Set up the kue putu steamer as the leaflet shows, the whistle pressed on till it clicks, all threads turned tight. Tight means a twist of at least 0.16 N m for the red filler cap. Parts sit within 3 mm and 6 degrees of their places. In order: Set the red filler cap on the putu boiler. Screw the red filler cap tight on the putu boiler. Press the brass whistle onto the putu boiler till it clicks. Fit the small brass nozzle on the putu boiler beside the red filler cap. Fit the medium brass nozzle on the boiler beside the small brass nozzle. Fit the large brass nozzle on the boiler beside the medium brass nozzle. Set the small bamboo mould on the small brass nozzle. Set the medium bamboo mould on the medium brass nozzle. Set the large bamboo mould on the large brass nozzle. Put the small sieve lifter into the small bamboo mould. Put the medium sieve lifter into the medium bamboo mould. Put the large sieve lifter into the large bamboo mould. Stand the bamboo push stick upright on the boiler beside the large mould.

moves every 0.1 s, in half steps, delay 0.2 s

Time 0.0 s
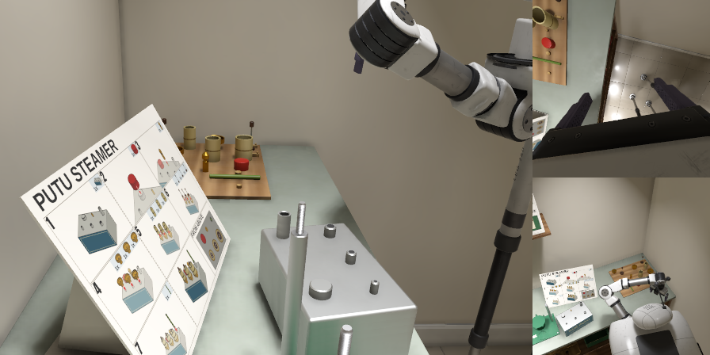C522 R572545549495599515587497550110e552515458

hold
R488506501
R471514504500500500460
R446526505498498499460
R426540506498496499460
R412546506498494499500
R405548506496494500460
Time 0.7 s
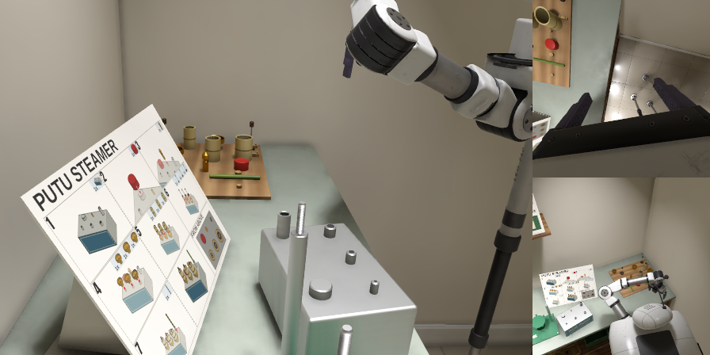C522 R561551550496599514586496551106e550520457

R405550506494494499463
R407552507496492500500
R405552506496492500500
R405554506496492500500e483534521
R407554507496492500500
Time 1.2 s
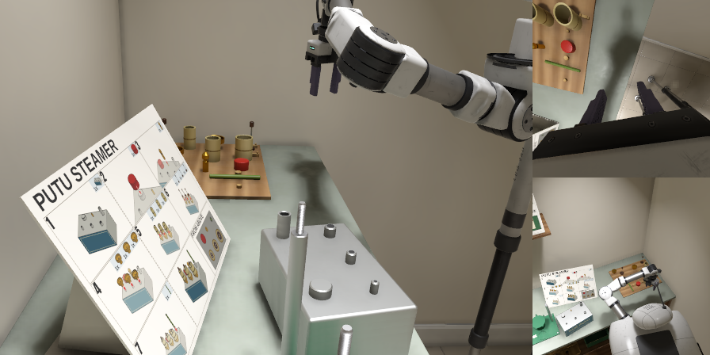C522 R536565552497600509583497556055e547527459

R409556508496494500500
R409556508496494500500
R409558508494492499500
R411560507494492499500
R414562506496492500500
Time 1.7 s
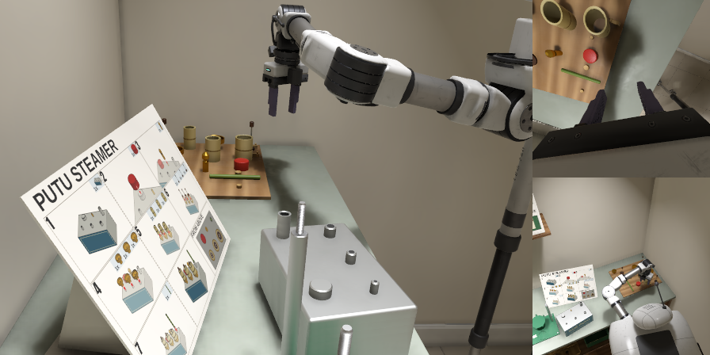C522 R511580553499600503579499562055e542535467

R420566507498494499500
R428568506498496499500
R446562505497496501500
R469548505
R487528503
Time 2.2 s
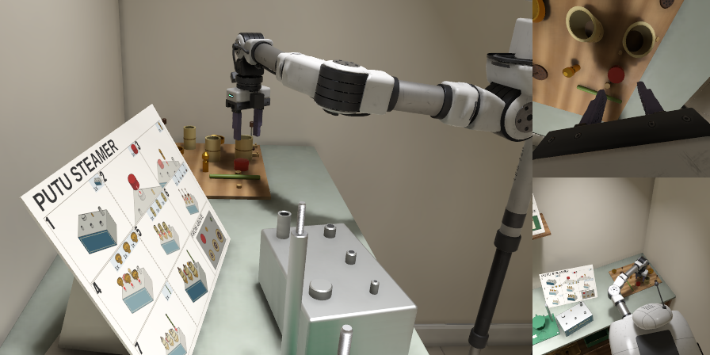C522 R492598554501600500575500566055e539544478

R496510500
hold
hold
R504518497
R506538496
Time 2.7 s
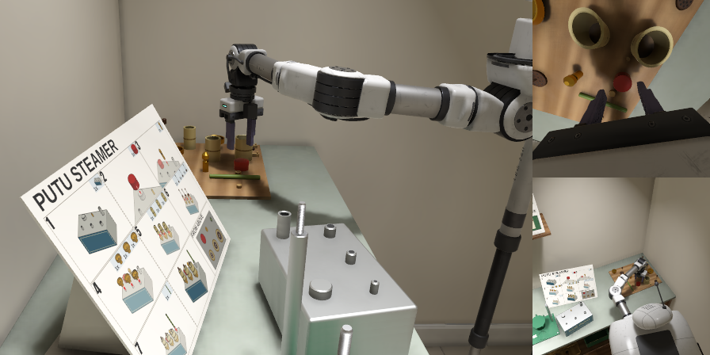C522 R490602555500600500575500566055e539545479

R506550496
R504550497
R501542498
R500530500
R500514500
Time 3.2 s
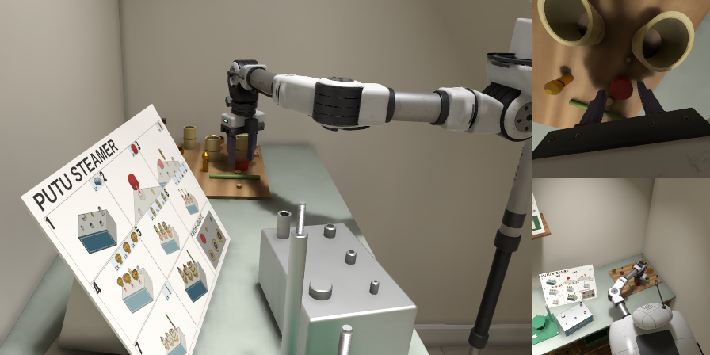C522 R491614554500600500575500566055e539551477

hold
hold
R500500500500500500479
hold
hold
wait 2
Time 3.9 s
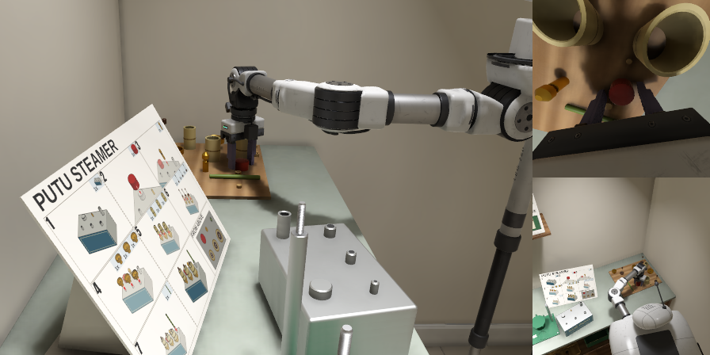C522 R491615554500600500575500566040e539552477

hold
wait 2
R500480500
R500460496
R505442471500498500500
R512436444500496500500
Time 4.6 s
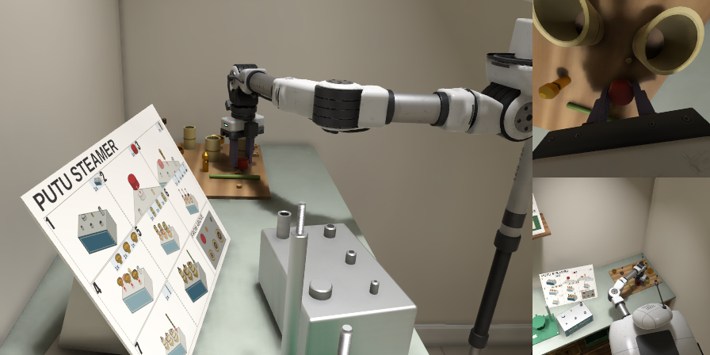C522 R491611554500600500575500566039e539550477

R515442420500490500500
R518452411501482498500e524480416
R519460404501476498500e530484412
R519464400499470497500e533486416
R517468399499468497500
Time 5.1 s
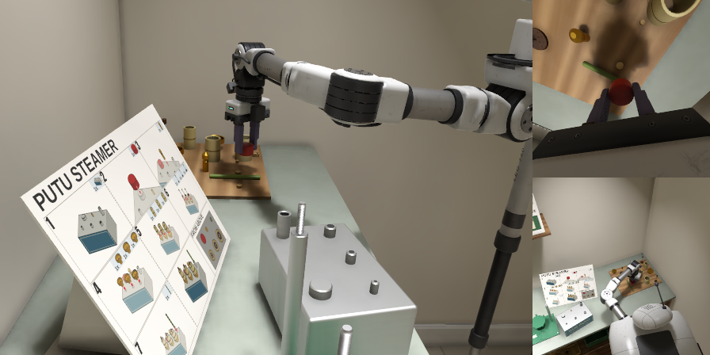C522 R495597533499600501566500575039e545543457

R519470400498468499500
R519474398498466499500
R519474398500466500500
R519476398501466498500
R518476397499466497500
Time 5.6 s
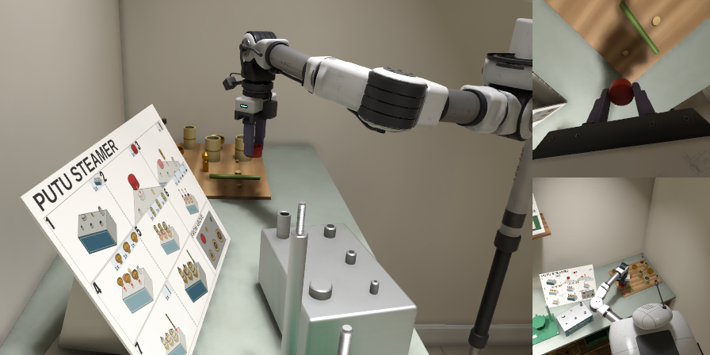C522 R501589505499600500540500592039e557539435

R518478397498468499500
R519480398500468500500
R519482398500468500500e563502444
R518482397500466500500e563500451
R518484397499466497500
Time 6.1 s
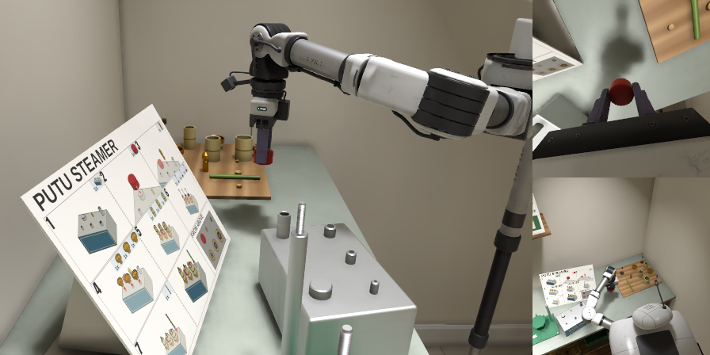C522 R506583477499600500510500600039e574536418

R519484395499468497500
R519486395500468500500
R519486395500466500500
R519486395500466500500
R518488397498468499500
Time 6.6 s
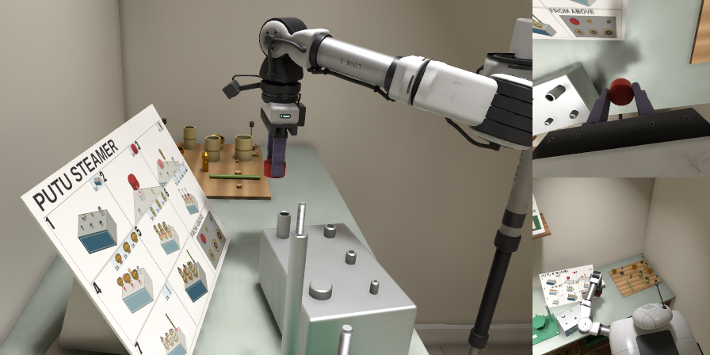C522 R511579449500600501478499598039e590535408

R519490395498468499500
R519492395500466500500
R519494395500466500500
R519496395499468502500
R519500395499470502500e532508489
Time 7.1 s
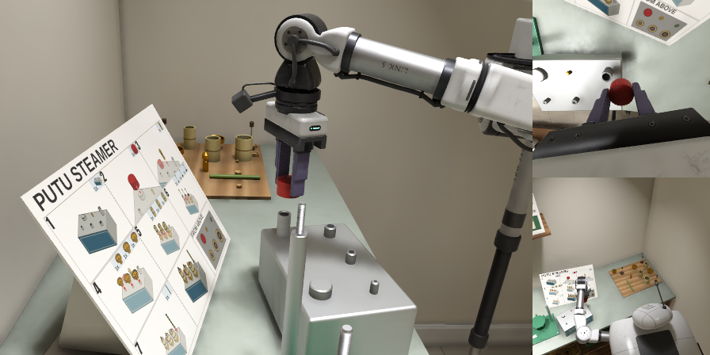C522 R517576420500600501449500586039e603534403

R519504395498474499500
R518512402498482499500
R518518411500488500500
R512522435500492500500
R506522461
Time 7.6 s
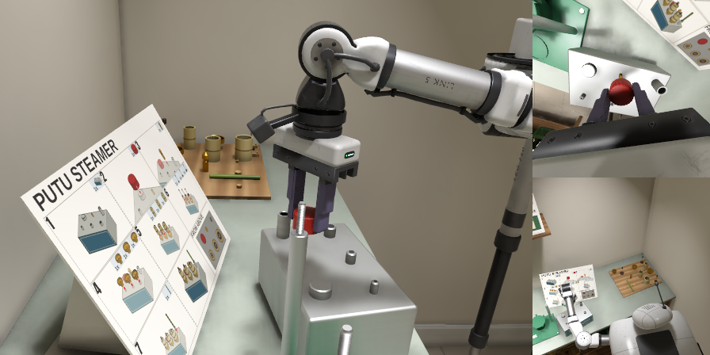C522 R522578394500600501432500573039e610536401

R502514483
hold
hold
hold
R504504482
R511508465498500499500
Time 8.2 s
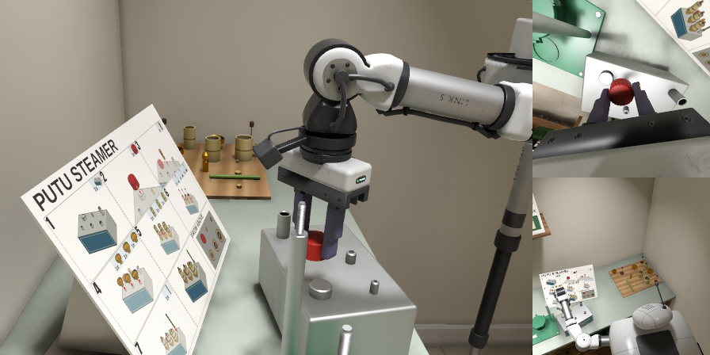C522 R523581388500600500431500572039e611537401

R512518463
R508526470
R504526484
R501522494497500501500
R500520500
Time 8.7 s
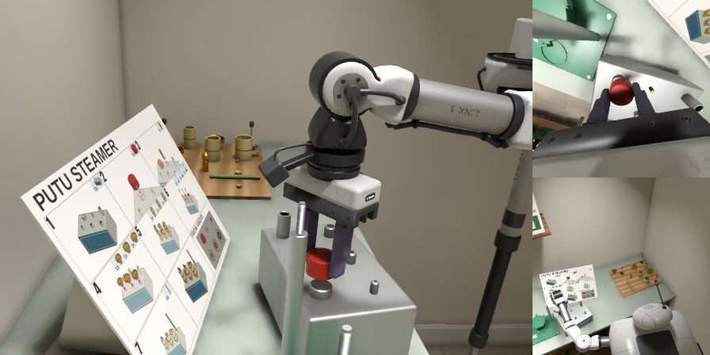C522 R525586381501600500431501572039e612540400

R501518503500500500500
R500512500
hold
hold
R498504499500544500500
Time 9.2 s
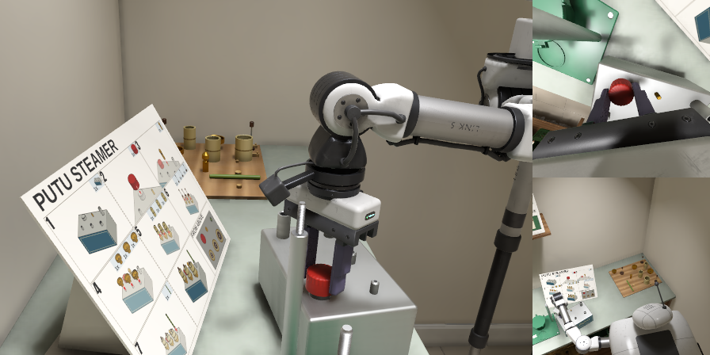C522 R525590381500600499431501572039e612541400

R498504499500588500500
R498504499498604499500
R499504497498606499500
R499504497499608497500
R499502497499606497500
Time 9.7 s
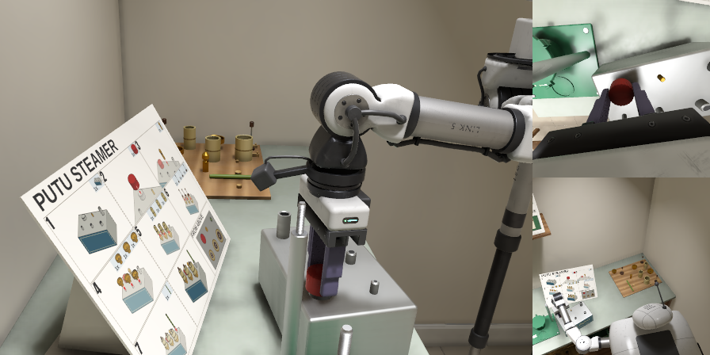C522 R525590381500600499495501600039e613542400

R499502497498606499500
R499502497498606499500
R499502497498608499500
R499502497498608499500
R499502497498606499500
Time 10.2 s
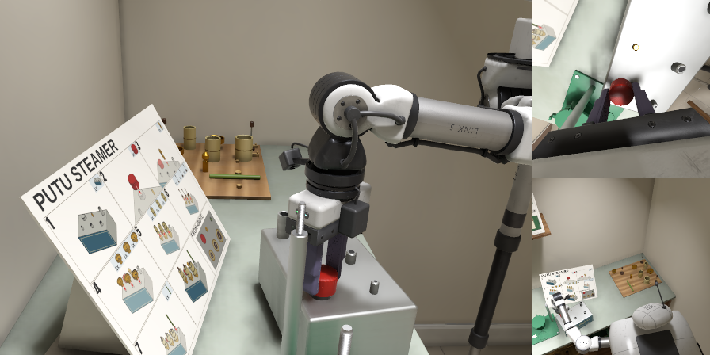C522 R525590381501600500581500559039e612542400

R499502497498606499500
R499502497498606499500
R499502497498606499500
R499502497498608499500
R499502497498608499500
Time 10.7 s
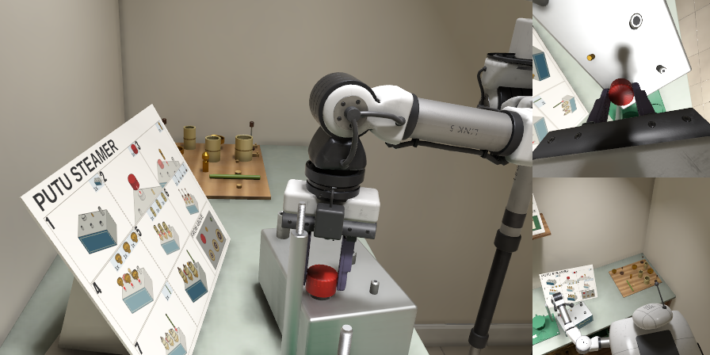C522 R525590381500600500594499465039e612543400

R499502497498606499500
R499502497498598499511
R499502497498562499500
R498502499498524499500
hold
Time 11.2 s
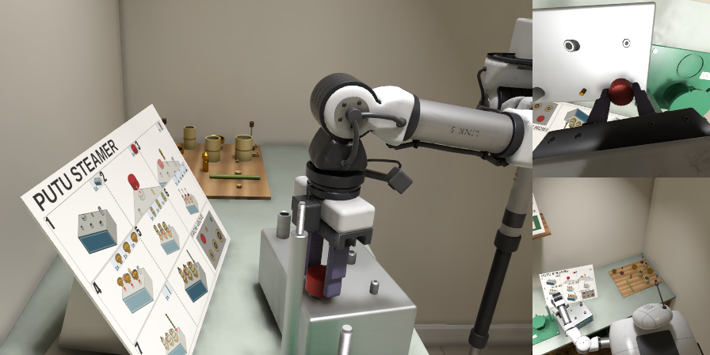C522 R525590381500600500535500406046e612543400

R500498500498494499500
R500498500500456500500e500506500
R500500500500414500500
R500502500500396500500
R500500500499394502500
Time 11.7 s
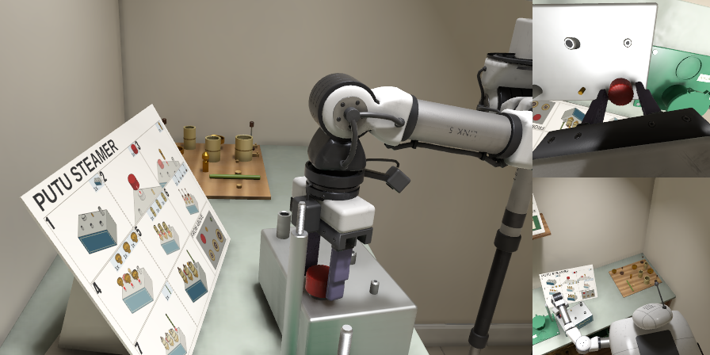C522 R525590381501600499562499421050e612544400

R500498500501394503500
R500500500502392501500
R500500500502392501500
R500500500500394500500
R500500500500394500500e502502501
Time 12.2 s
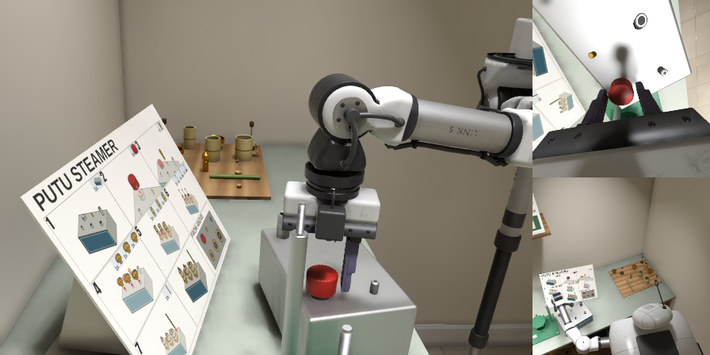C522 R525590381501600499600500510050e612543400

R500500500501392503500
R500502500501392503500
R500500500500394500500
R500500500500394500500
R500500500502392501500
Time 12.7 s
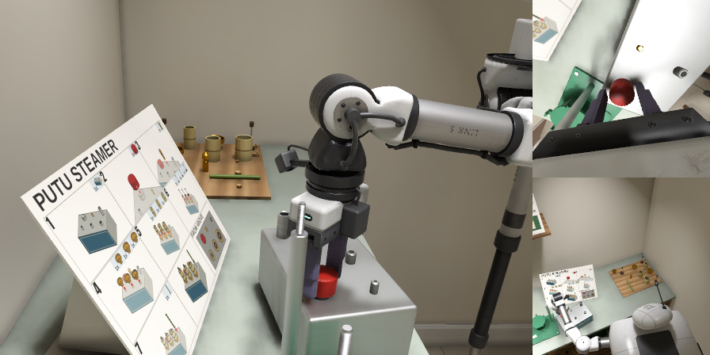C522 R525590381501600499545500589050e612542400

R500500500501392503500e503502499
R500500500499400502500
R500500500500438500500
R500500500500478500500
hold
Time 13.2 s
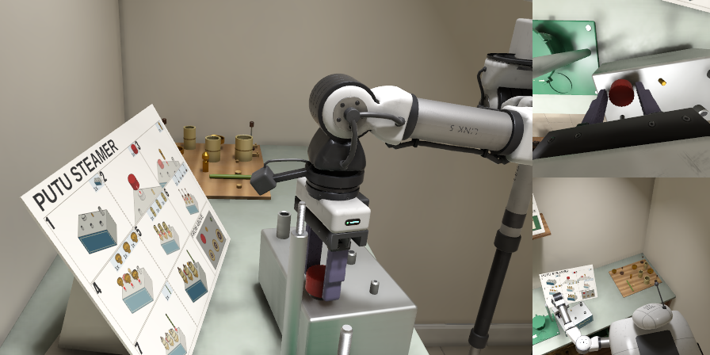C522 R525590381500600499461501592050e612542400

R500500500500500500483
hold
hold
hold
hold
hold
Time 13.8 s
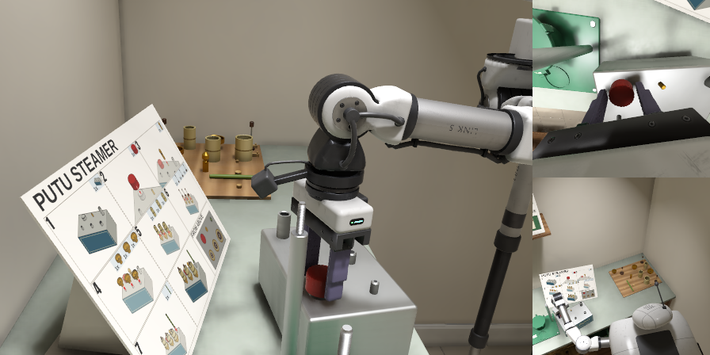C522 R525590381500600499459501591040e612542400

hold
hold
R500500500500546500500
R500500500500590500500
R501500498498606499500
R501500498498606499500
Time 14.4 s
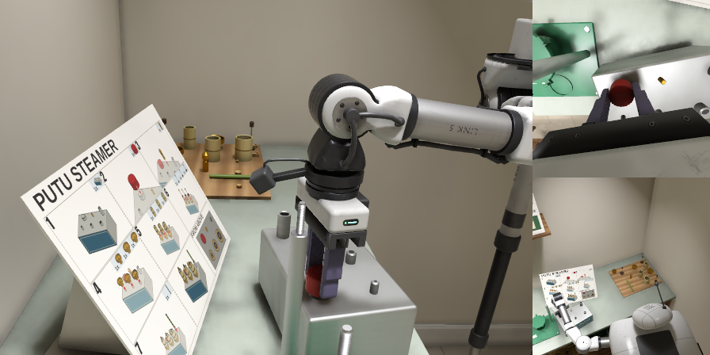C522 R525590381500600499491501600039e612542400

R501500498498606499500
R501500498498606499500
R501500498498606499500
R501500498496608498500
R500500496496608498500
